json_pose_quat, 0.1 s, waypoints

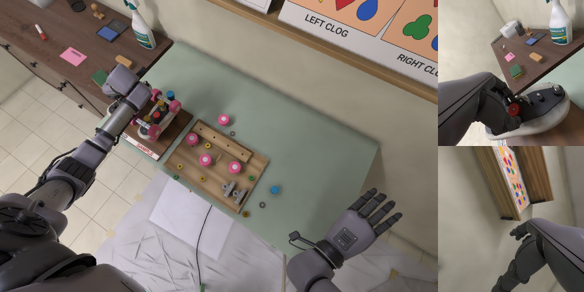R 444 -255 299, 75 -49 -44, 58 16 80, 96, tips 15 -12 123, 26 105 124, 5 106 125, -16 106 122, -40 102 103. L 423 611 138, 1 0 -100, -3 -100 0, 30, tips 15 -24 124, 22 -69 125, 5 -69 125, -11 -40 66, -27 -38 60. Base. Head 33 69. Camera 207 30 869, 30 20 -93, 54 -84 0
{"right": {"position": [0.444, -0.255, 0.299], "rotation": [0.509, 0.634, 0.566, 0.139], "gripper": 0.096, "thumb": [0.015, -0.012, 0.123], "index": [0.026, 0.105, 0.124], "middle": [0.005, 0.106, 0.125], "ring": [-0.016, 0.106, 0.122], "little": [-0.040, 0.102, 0.103]}, "left": {"position": [0.423, 0.611, 0.138], "rotation": [0.002, 1.000, -0.013, 0.003], "gripper": 0.030, "thumb": [0.015, -0.024, 0.124], "index": [0.022, -0.069, 0.125], "middle": [0.005, -0.069, 0.125], "ring": [-0.011, -0.040, 0.066], "little": [-0.027, -0.038, 0.060]}, "base": [0.000, 0.000, 0.000], "head": [0.575, 1.201]}

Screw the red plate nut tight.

{"right": {"rotation": [0.507, 0.636, 0.565, 0.139]}, "left": {"position": [0.424, 0.612, 0.138], "rotation": [0.005, 1.000, -0.017, 0.002], "gripper": 0.022, "thumb": [0.015, -0.028, 0.124], "index": [0.022, -0.064, 0.125], "middle": [0.005, -0.064, 0.125], "little": [-0.027, -0.038, 0.059]}, "base": [0.000, 0.000, -0.001], "head": [0.572, 1.200]}
